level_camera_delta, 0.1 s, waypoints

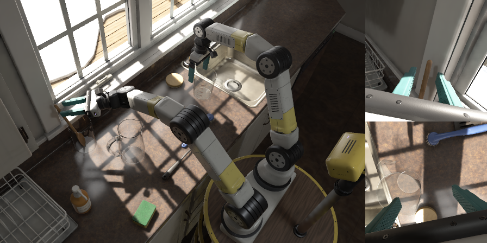R 149 1089 1160, 0 100 0, -61 0 -79, 109. L -409 1021 843, -97 21 -11, -11 -1 99, 43. Camera 1294, 5 79 62, 100 -7 0

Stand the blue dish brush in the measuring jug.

R494512437500487500442 L562489481506493498500
